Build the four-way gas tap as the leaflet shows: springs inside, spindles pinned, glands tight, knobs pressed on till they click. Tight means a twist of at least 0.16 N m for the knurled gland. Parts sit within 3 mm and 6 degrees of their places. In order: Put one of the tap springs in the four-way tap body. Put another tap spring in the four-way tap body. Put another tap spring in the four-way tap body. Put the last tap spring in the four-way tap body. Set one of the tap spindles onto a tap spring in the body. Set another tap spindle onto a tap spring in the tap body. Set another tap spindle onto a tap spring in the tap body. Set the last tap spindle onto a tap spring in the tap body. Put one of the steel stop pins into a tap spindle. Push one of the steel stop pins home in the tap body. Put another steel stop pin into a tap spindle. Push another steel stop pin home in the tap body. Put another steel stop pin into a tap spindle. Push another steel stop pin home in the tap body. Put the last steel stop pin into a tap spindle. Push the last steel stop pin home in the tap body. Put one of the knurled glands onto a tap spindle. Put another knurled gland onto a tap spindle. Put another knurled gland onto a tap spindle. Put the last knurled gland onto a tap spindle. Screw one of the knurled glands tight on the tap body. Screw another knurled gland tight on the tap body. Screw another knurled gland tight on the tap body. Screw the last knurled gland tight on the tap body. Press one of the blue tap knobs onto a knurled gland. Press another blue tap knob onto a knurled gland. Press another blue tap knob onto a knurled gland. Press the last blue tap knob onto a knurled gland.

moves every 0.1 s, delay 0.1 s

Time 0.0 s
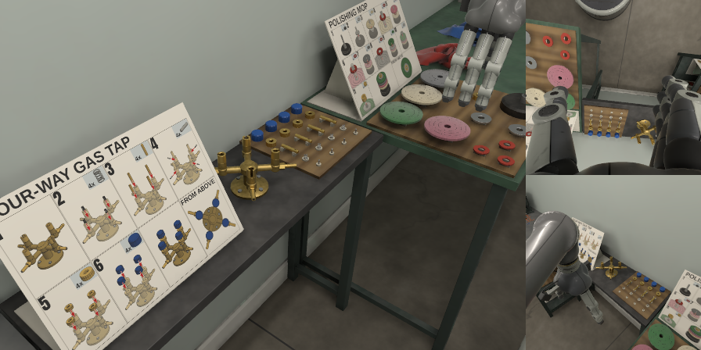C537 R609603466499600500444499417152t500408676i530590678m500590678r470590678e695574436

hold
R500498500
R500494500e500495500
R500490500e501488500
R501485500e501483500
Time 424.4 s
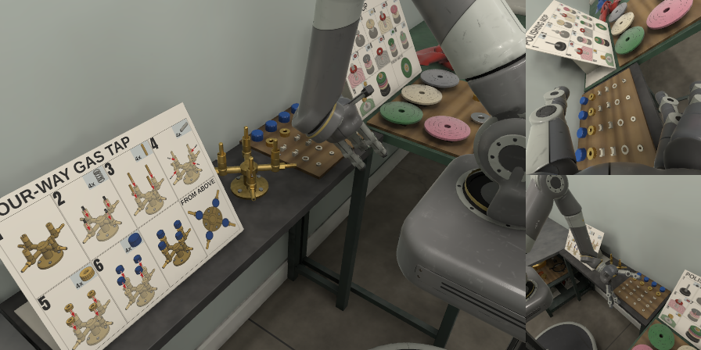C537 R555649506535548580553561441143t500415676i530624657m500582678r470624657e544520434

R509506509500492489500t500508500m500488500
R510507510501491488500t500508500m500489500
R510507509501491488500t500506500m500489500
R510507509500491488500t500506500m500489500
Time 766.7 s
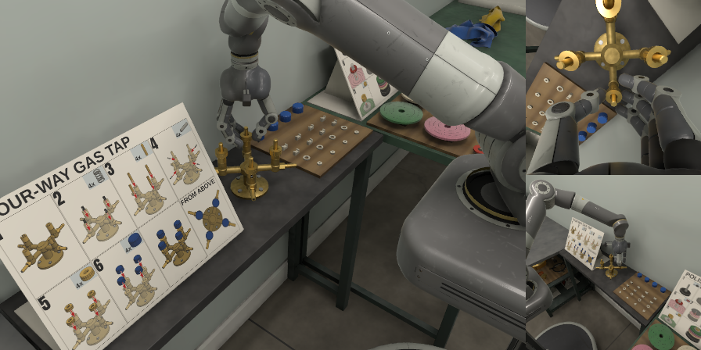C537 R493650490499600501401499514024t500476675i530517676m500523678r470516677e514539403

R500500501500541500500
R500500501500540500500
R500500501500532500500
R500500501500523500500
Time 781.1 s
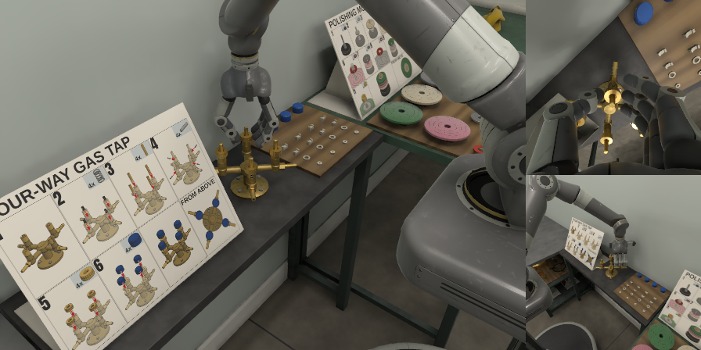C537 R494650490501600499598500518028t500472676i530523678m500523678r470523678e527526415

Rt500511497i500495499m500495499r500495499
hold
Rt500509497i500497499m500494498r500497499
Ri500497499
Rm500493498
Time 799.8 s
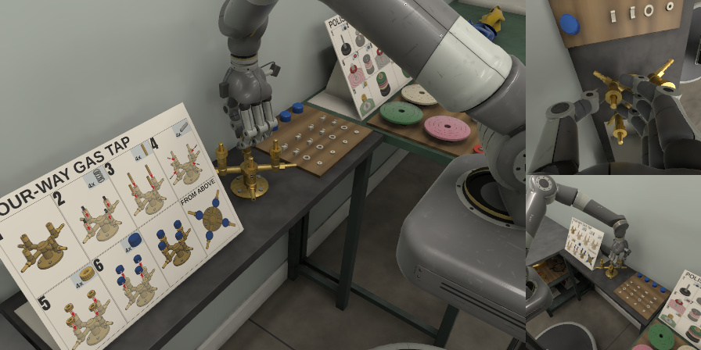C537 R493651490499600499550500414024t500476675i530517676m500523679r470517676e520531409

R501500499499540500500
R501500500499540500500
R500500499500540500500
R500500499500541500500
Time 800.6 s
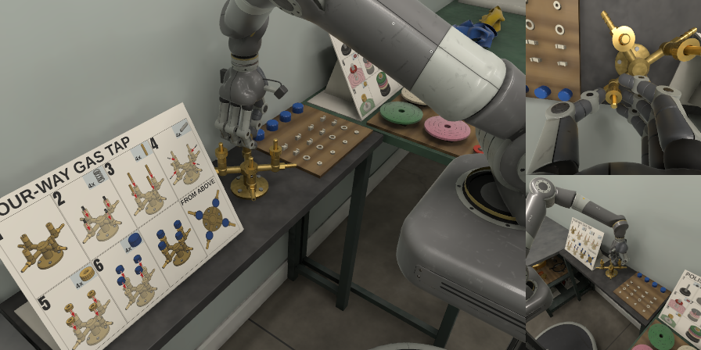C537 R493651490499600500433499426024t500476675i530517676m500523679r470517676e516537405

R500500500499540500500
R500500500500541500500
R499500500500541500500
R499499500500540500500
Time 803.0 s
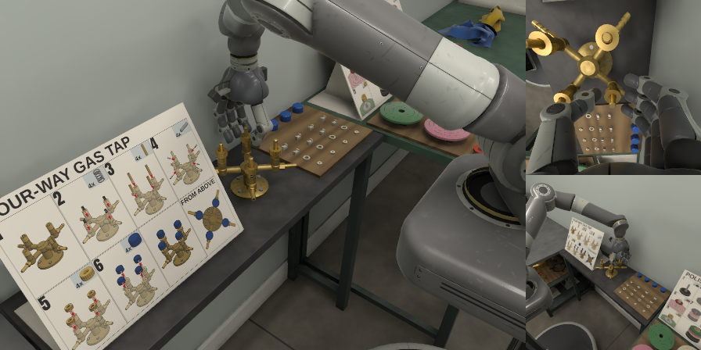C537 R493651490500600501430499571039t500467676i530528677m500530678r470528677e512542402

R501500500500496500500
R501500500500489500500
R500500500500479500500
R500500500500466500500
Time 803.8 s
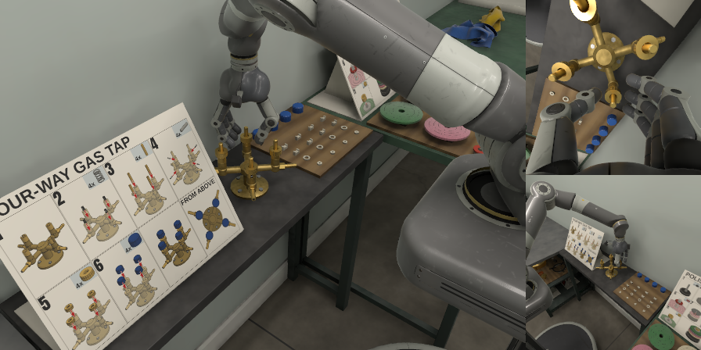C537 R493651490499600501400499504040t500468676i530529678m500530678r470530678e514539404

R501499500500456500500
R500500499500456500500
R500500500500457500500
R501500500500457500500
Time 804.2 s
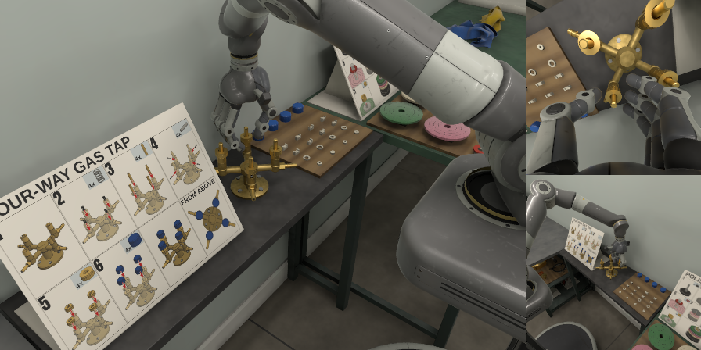C537 R493651490499600500420499440040t500468676i530529678m500531678r470530678e515537405

R501500500500457501500
R500500500501457501500
R500500500501457500500
R501500500500457500500
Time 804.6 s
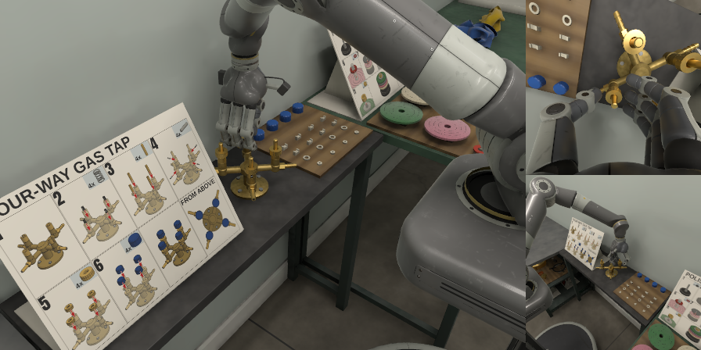C537 R493651490498600499475499403040t500468676i530529678m500531678r470530678e518534407

R500499500500457500500
R500500500500457500500
R500500500500457500500
R500500500500457500500
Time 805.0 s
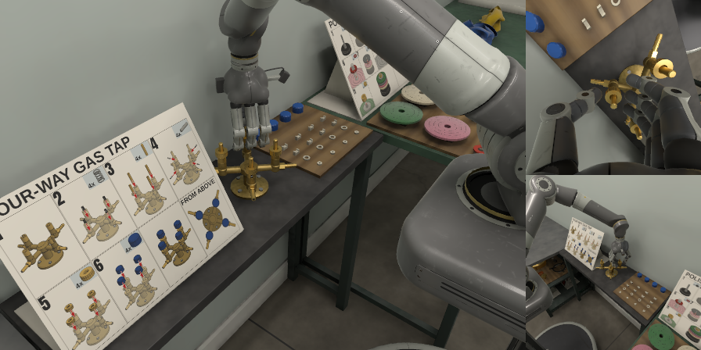C537 R494651489499600498541499409040t500468676i530529678m500531678r470530678e520532409

R501499500500457501500
R501500500500457501500
R500500500501457500500
R500500500501457500500
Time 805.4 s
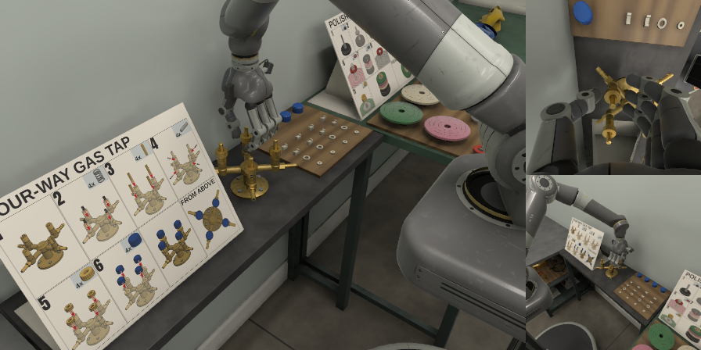C537 R494651490500600498589499455040t500468676i530529678m500531678r470530678e523529412

R501500500500464500500
R500500501500476500500
R499499500500487500500
hold
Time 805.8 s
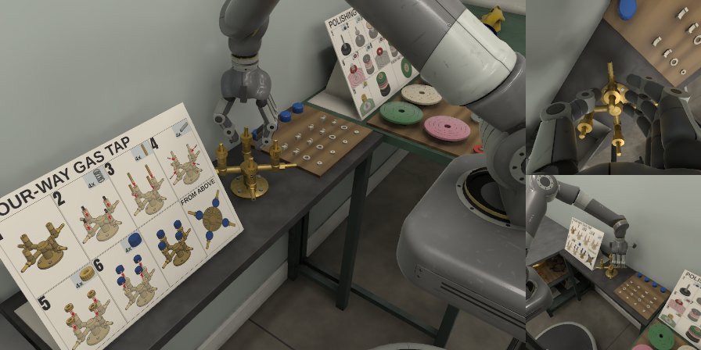C537 R494651490501600499600499501040t500468676i530529678m500531678r470530678e525527414

hold
Rt500505500i500497500m500496500r500496500
Rt500512500i500489500m500488500r500488500
Rt500512500r500488500
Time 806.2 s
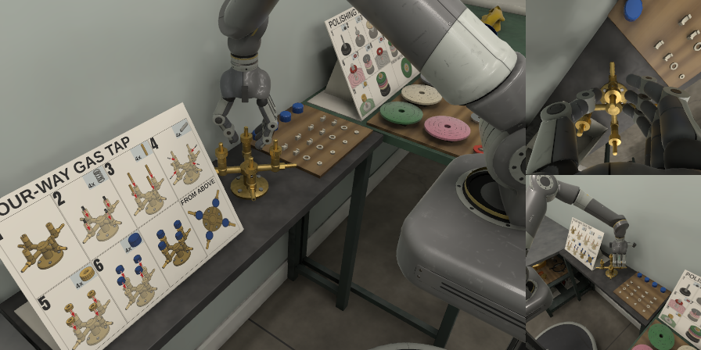C537 R494651490501600499600499503032t500471676i530527678m500527678r470526678e525527414

Rt500501500i500501500m500499500r500499500
Rt500506497i500501499m500499499r500500499
Rt500515493i500497498m500494497r500497497
Rt500524489i500489496m500489496r500490496
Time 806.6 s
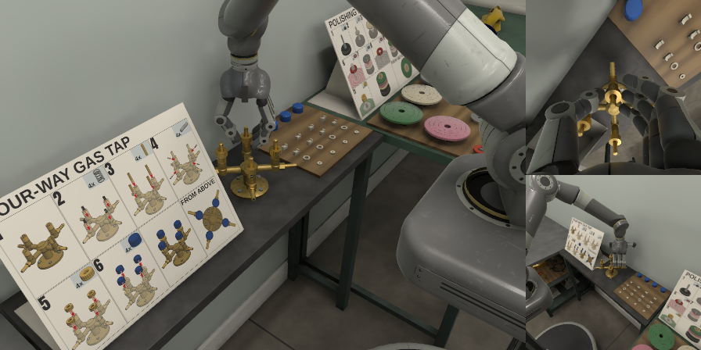C537 R493651490501600499600499502025t500475675i530523677m500524678r470521677e525527414

Ri500490497m500489496
Rt500522491i500492498m500486496r500492498
Rm500484495
Rt500520492
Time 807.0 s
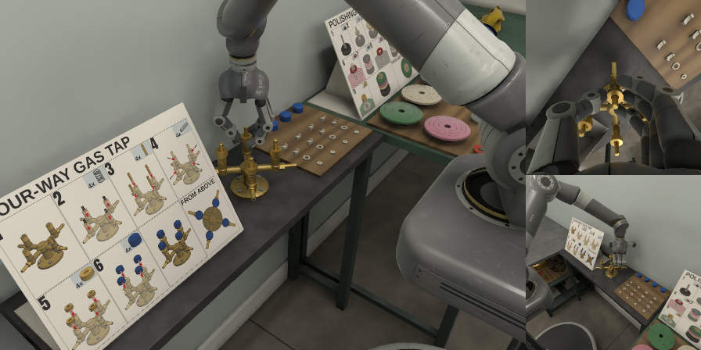C537 R493651490501600499600499502023t500479674i530512674m500525678r470511674e525528414

Rm500483495
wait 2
R504499501500503500500
R504499501500506500500
R504499500500509500500
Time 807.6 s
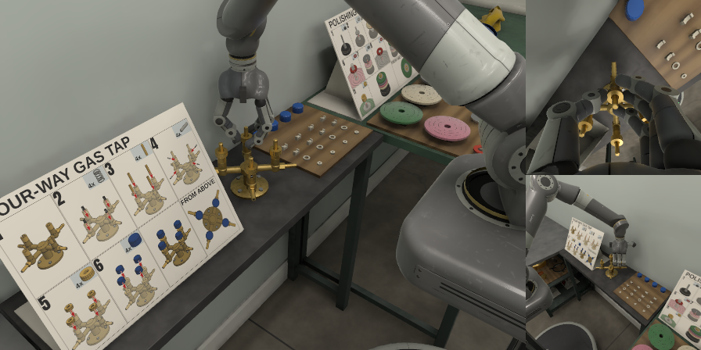C537 R493651490501600499600499499023t500479674i530511674m500525678r470510674e525528414

R504499500500512500500
R504499500500513500500
R504499500500513500500
R504499500500514500500
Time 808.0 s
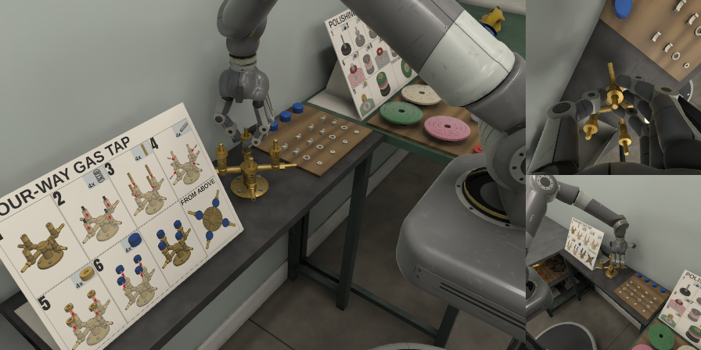C537 R493651490500600499598500482023t500479675i530511674m500525678r470510674e524528413

R504499500500514500500
R504499500500513500500
R504500500500513500500
R504500500500514500500
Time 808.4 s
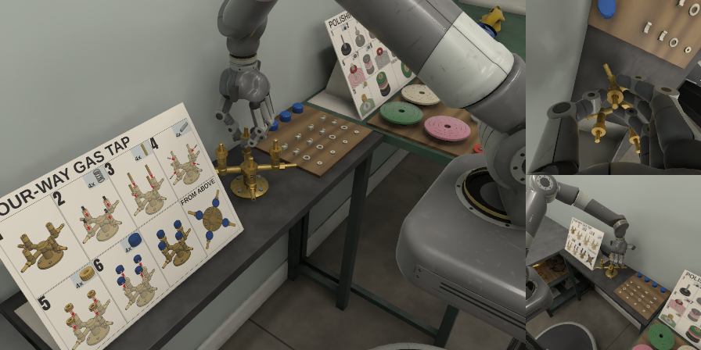C537 R493651490500600499593500462023t500479675i530511674m500525678r470510674e523529412

R504499500499514500500t500520492
R504499499499514500500
R504500499500513500500
R503500499500510499500
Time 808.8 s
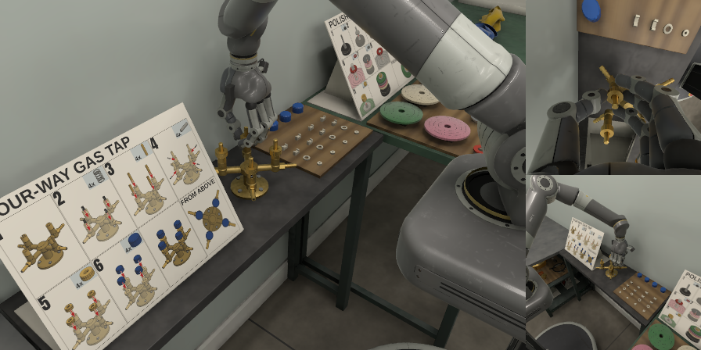C537 R493651490499600498583500444023t500479675i530511674m500525678r470510674e522530411

R503500499500507499500m500483494
R504500499500505500500
R504499499500505500500
R504499499500505500500
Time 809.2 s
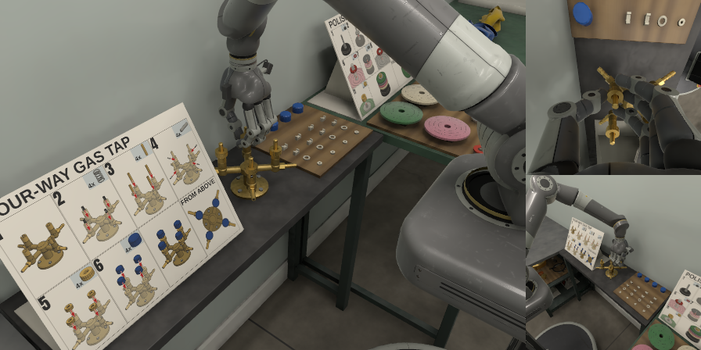C537 R493651490499600499577500437022t500479675i530511674m500525678r470510674e522530411

R503500499500505500500
R504500499500505500500
R504499499500505500500
R504499499500505500500
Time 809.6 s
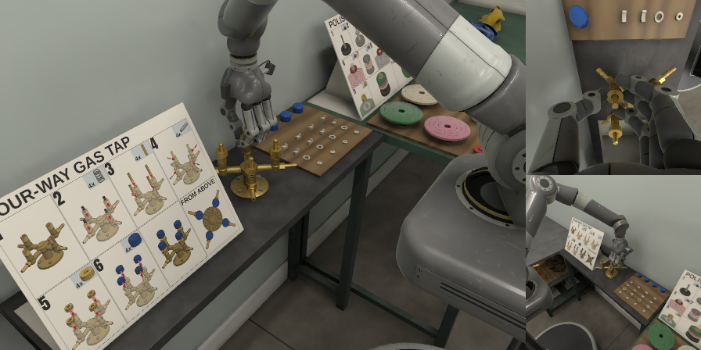C537 R493651490499600499573500431022t500479675i530511674m500525678r470510674e521530410

R503500499500505499500
R503500499499505499500t500519492
R503500499499505500500
R504500499500505500500
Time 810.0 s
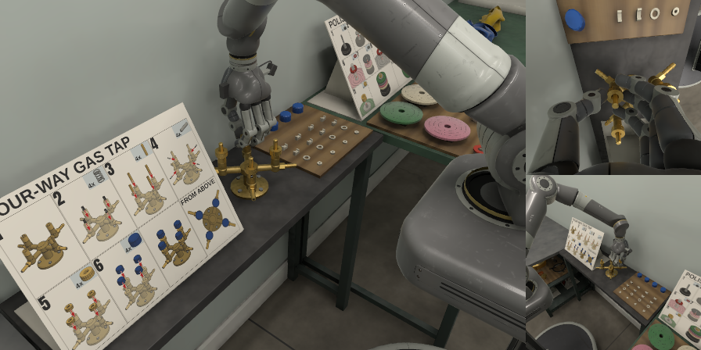C537 R493651490500600498568499427022t500479675i530511674m500525678r470510674e521531410

R504499499500505500500
R503500499500505500500
R504500499500505499500
R504499499500505499500m500482494
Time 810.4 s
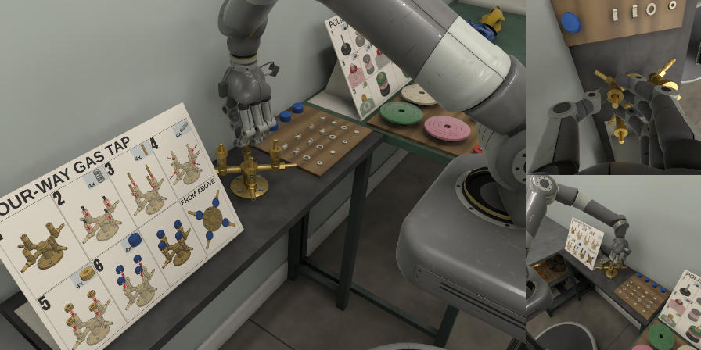C537 R493651490499600499563500422022t500479675i530511674m500525678r470510674e521531410

R504500499500506500500
R504500499500509500500
R504499499500512500500
R504500499500510499500
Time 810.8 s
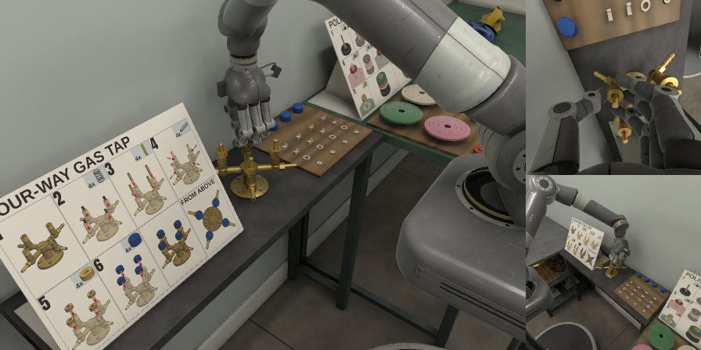C537 R493651490499600499554500416022t500479675i530511674m500525678r470510674e520532409

R503500498500506499500
R503500498499505500500
R503500498499505500500
R503500498500505500500
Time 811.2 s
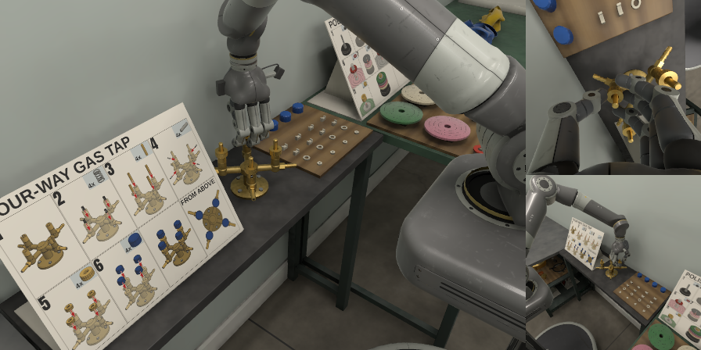C537 R493651490499600499545499411022t500479675i530511674m500525678r470510674e520532409

R503500498500505500500
R500499500500498500500
hold
Rt500519492i500498500m500479493r500498500
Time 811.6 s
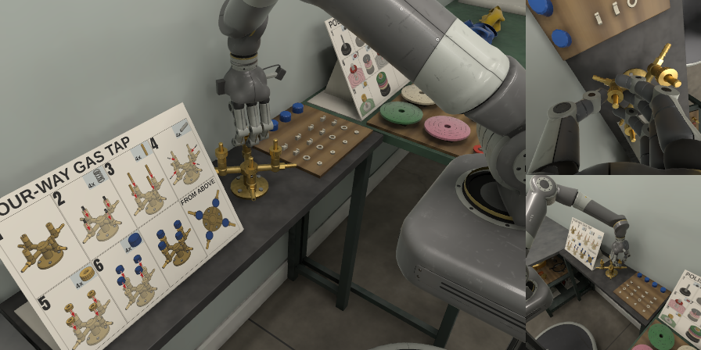C537 R493651490499600499545499411022t500480675i530511674m500526678r470510674e520532409

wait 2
Rt500510497i500499500m500489497r500499500
Rt500499500i500501500m500499500r500501500
Rt500498500i500503500m500501500r500503500
R501500499t500498499i500505500m500503499r500505500
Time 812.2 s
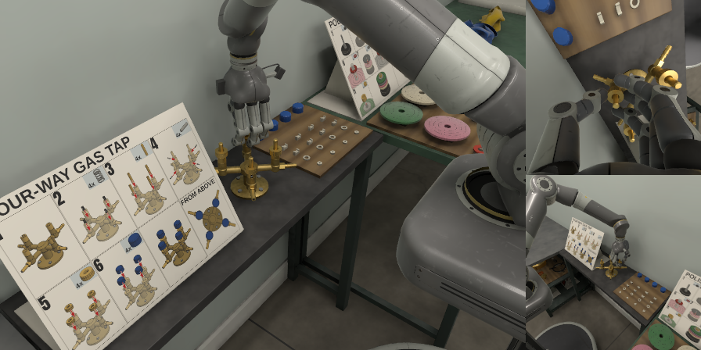C537 R493651490499600499545499411026t500478675i530510674m500527679r470509674e520532409

Rt500497499i500506500m500504499r500506500
Rt500492500i500512502m500508500r500513502
Rt500488500i500515503r500516503
Rt500490501i500514503m500502500r500515503
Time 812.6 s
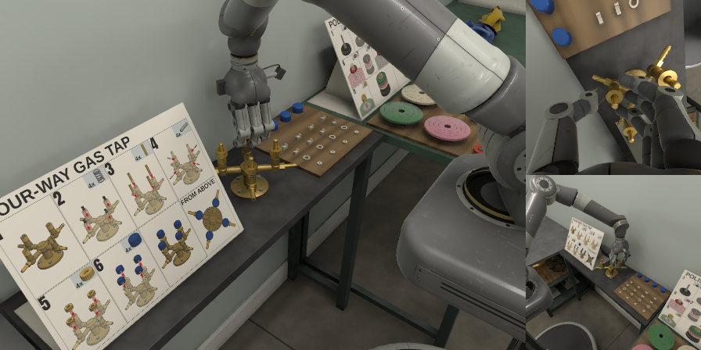C537 R493651490499600499545499411039t500471675i530521675m500533678r470521675e520532409

Rt500495501i500510503m500499500r500510503
Rr500506502
R500498499500499500500i500503501
R501494498500496499500
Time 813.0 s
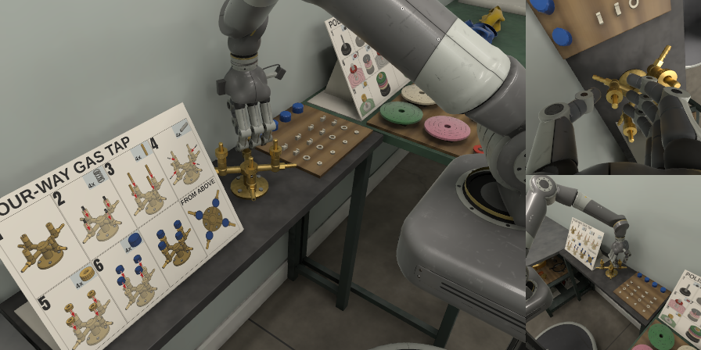C537 R493651490499600499545499411043t500466676i530531678m500532678r470531678e520532409

R502489498500492499500r500501500
R501484499500487500500
R501482500500482500500r500501500
R500481500500479500500
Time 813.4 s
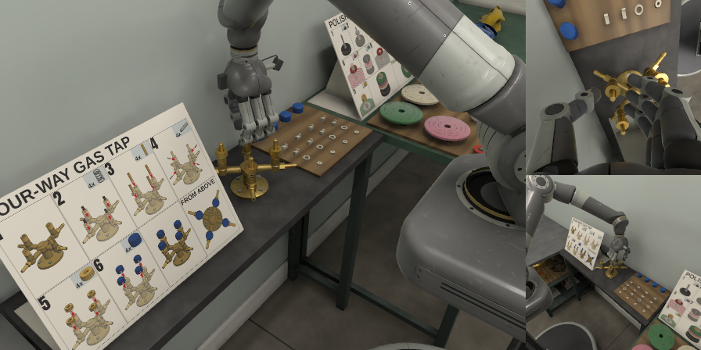C537 R494644489500600499562499422043t500466676i530532678m500532678r470532678e523528408

R499481500500476500500
R499482499500474500500
R498485497500472500500
R496488495500472500500
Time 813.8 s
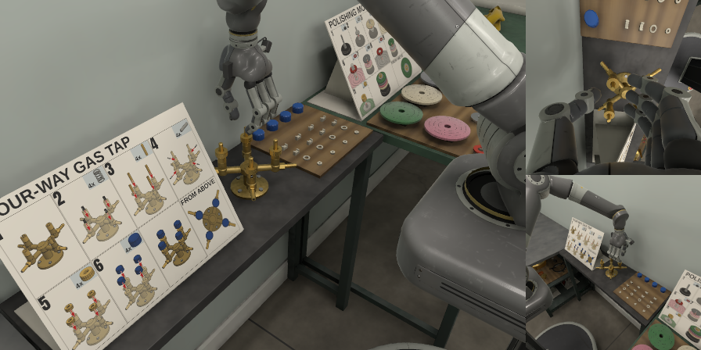C537 R493636489500600499588500453043t500466676i530532678m500532678r470532678e528523408

R493492491500473500500
R490496488500474500500
R488499486500476500500
R488500486500478500500
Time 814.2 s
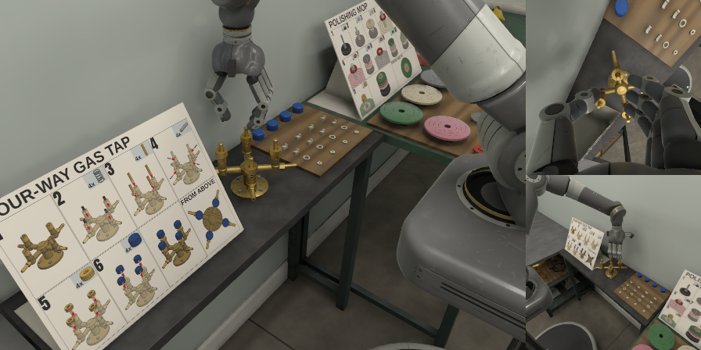C537 R489634484500600499600500492043t500466676i530532678m500532678r470532678e530520406

R488500485499482500500
R489500485500486500500
R488500485500491500500
R488501486500496500500
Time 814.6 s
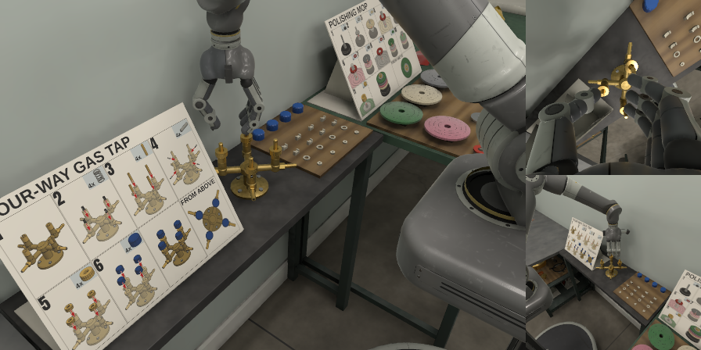C537 R484634477501600499599499514043t500466676i530532678m500532678r470532678e530519403

R490503488
R492507490
R495511494
R498515498
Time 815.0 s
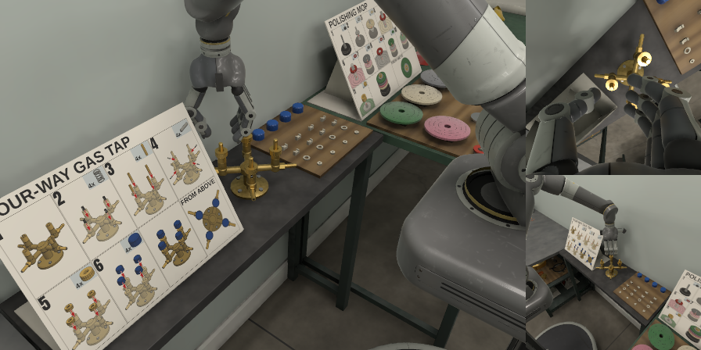C537 R480637473501600499599499515043t500466676i530532678m500532678r470532678e529520401

R500518499
R500518499
R500517500
R500515501
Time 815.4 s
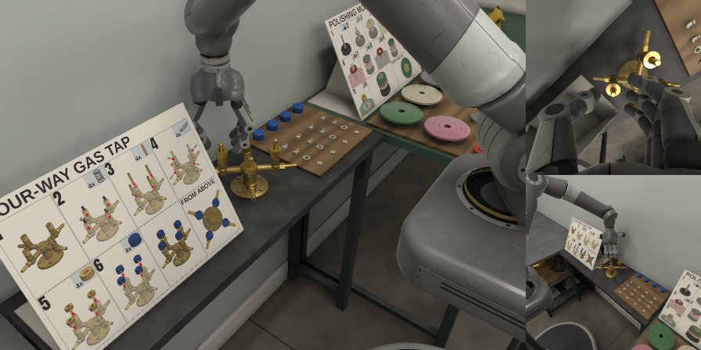C537 R480645473501600499599499515043t500466676i530532678m500532678r470532678e526524403

R501512501
R501509500
R500505499
R500502499
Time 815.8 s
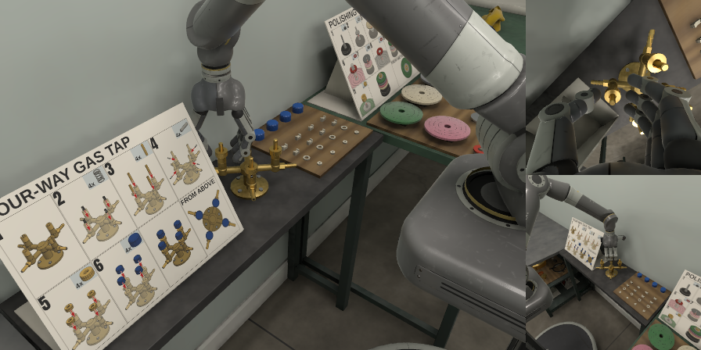C537 R480649473501600499599499515043t500466676i530532678m500532678r470532678e524525403

hold
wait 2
Rt500508500i500491500m500492500r500491500
Rt500512500i500488500m500488500r500488500
Rt500512500i500488500m500488500r500488500
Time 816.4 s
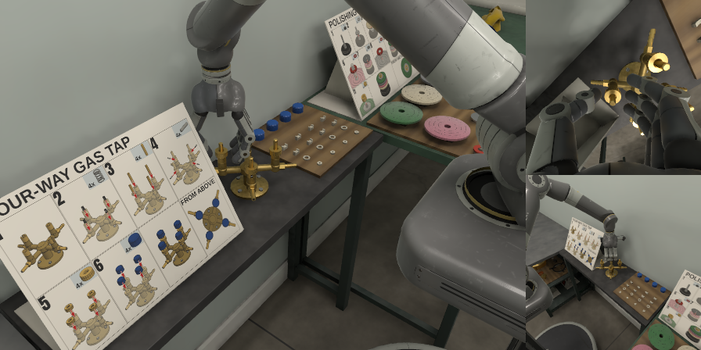C537 R480649473501600499599499515032t500471676i530526678m500527678r470526678e524525403

Rt500502500i500499500m500499500r500499500
Rt500503498i500500499m500500499r500500499
Rt500506497i500500499m500498498r500499499
Rt500509496i500497498m500496498
Rt500508497r500497499
Rt500509497i500497499m500495499r500497499
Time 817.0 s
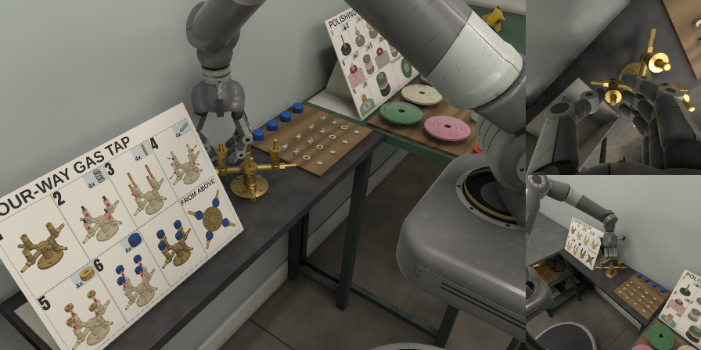C537 R480650473501600499599499515025t500475675i530520676m500524677r470520677e524525403

Rt500508498
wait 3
R501499500500508500500m500494499
R501499500500517500500r500499500
R501500500500527500500
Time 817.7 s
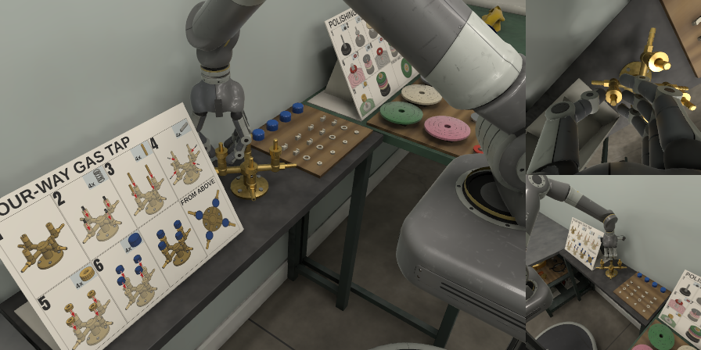C537 R480649473501600499600500506024t500476675i530518676m500524678r470518677e523526402

R501500500500534500500t500508498i500499500
R501500500500537500500
R501500500500538500500m500493498
R501500499500537500500i500499500r500499500
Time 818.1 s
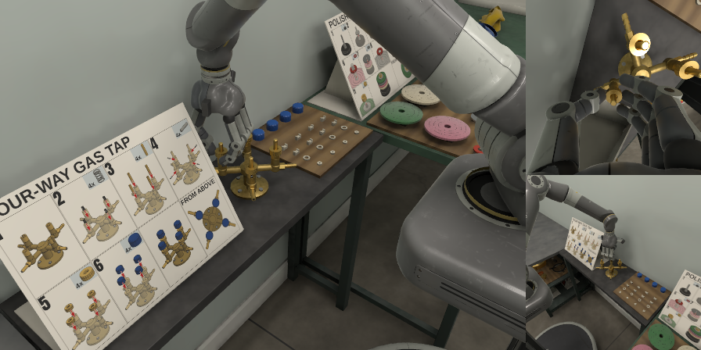C537 R480650473500600499590500456024t500476675i530518676m500524678r470518677e521528399

R501500499500537500500
R501500499500538500500t500509497
R501500499499538500500
R500500499499537500500
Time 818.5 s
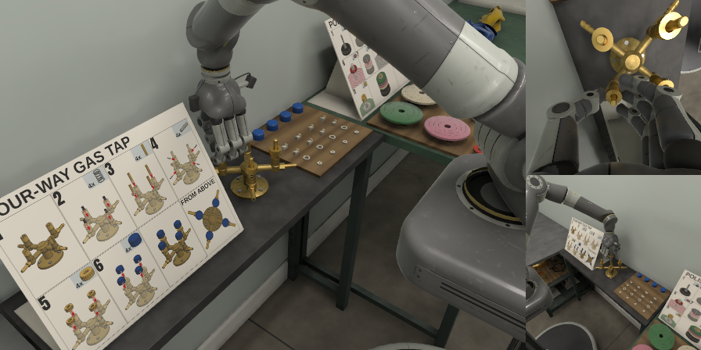C537 R480649473499600499550500413024t500476676i530517676m500524678r470517677e519531397

R500500499500537500500
R500500499500537500500
R500500499500537500500
R499500499500537500500
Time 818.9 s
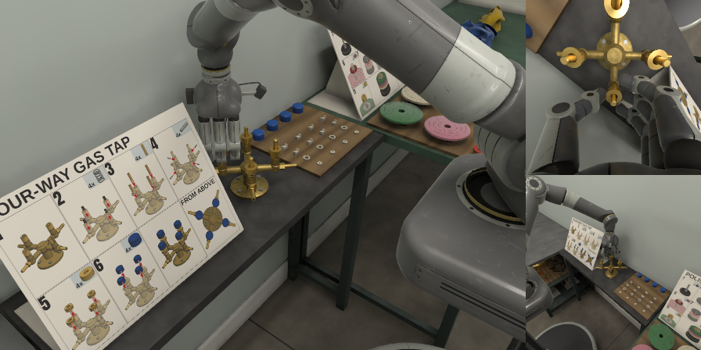C537 R480650473499600499494499400024t500476676i530517676m500524678r470517677e517533394

R499500499500537500500
R499500499500538500500
R499500499500537500500
R499500499500537500500
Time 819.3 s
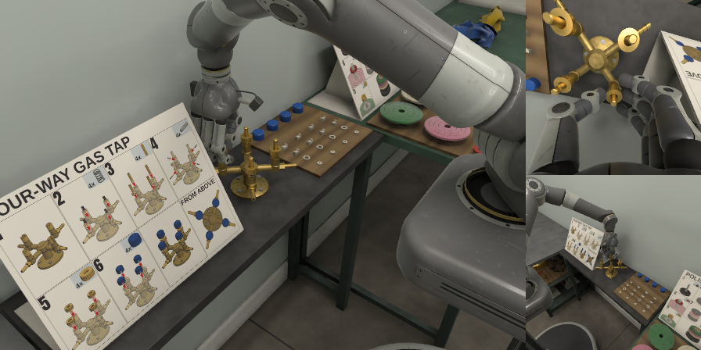C537 R480650473499600500440500420024t500476676i530517676m500524678r470517677e515536392

R499500499500537500500
R499500500500537500500
R498500500500538500500
R498500500500538500500t500508497
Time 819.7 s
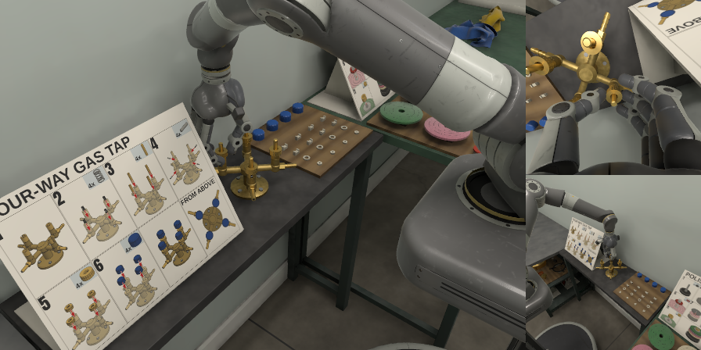C537 R480650473499600501406500466024t500476676i530517676m500524678r470517677e513538390

R499500500500536500500
R499500500500529501500
R498500501500520501500
R498500501500511500500m500492498
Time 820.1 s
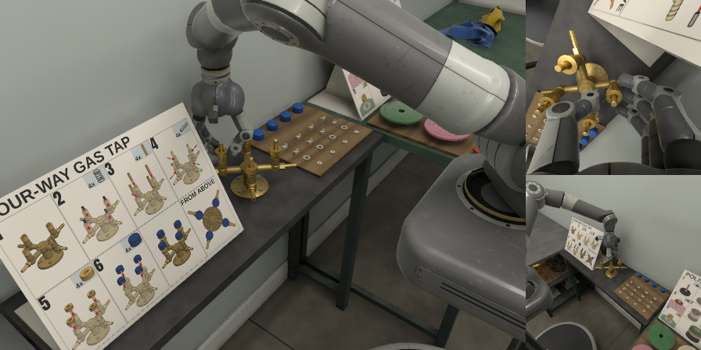C537 R480650473499600501401499515024t500476675i530517676m500524678r470517676e513539389

hold
hold
R500500500500500500500m500493498
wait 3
Rt500507498m500493498
Rt500503499m500497499
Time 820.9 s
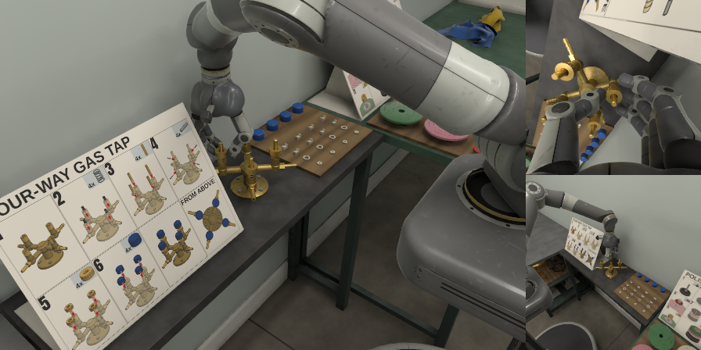C537 R480650473500600501402500522026t500475676i530517676m500525678r470517677e513539389

Rt500499500m500501500
Rt500498500i500502500m500502500r500502500
Rt500497500i500504500m500503500r500504500
Rt500496500i500505500m500504500r500505500
Rt500494500i500509501m500504500r500509501
Ri500508501r500509501
Rt500497500i500507502r500507501
